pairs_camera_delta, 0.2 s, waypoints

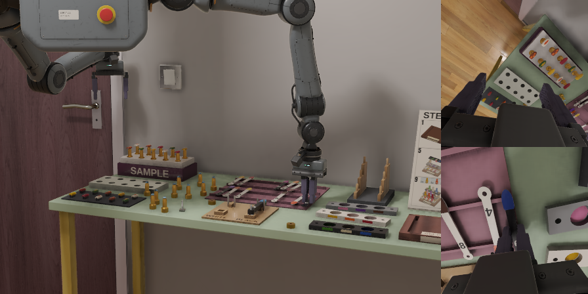R 267 155 2154, -1 98 20, 92 8 -38, 12. L -384 -179 2493, 0 98 19, 99 -2 12, 94. Base. Camera 582, 0 -98 -19

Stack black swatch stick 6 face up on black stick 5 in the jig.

R: position x=+0 y=-11 z=-2 rotation rx=+0.2 ry=+0.0 rz=+0.4 grip=-3 | base forward=+0 left=+0 turn_left=-0.1
